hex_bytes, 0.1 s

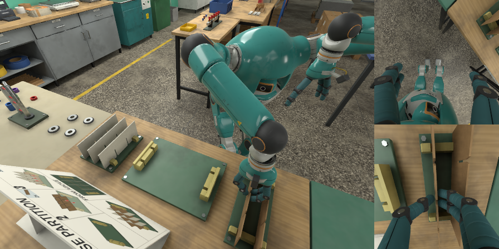R 194 518 260, 7 100 -3, 90 -8 -43, 5, tips 0 -12 145, 12 9 147, -12 9 147. L 430 380 548, 0 100 0, -94 0 -33, 126, tips 0 75 145, 12 -74 147, -12 -74 147. Base. Camera 602, 1 68 73, 100 -2 0

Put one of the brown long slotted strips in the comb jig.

800800800800800800FFF8008008008007F28008007F3800800800800800800800000800800800800800800800800800800800800
